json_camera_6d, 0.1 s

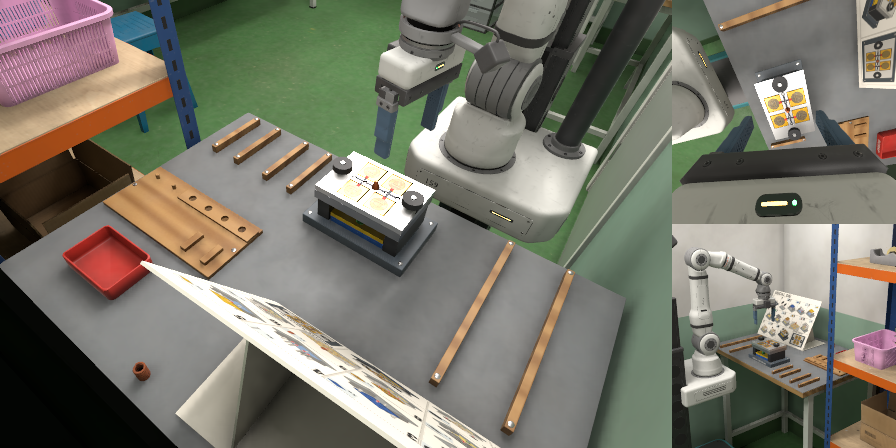R 98 -125 572, -6 67 74, -72 48 -50, 90. Camera 545, 6 -67 -74
{"arm": {"position": [0.098, -0.125, 0.572], "rotation": [0.692, 0.559, -0.458, -0.720, 0.484, -0.497], "gripper": 0.090}}

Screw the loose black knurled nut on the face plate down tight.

{"done": true}
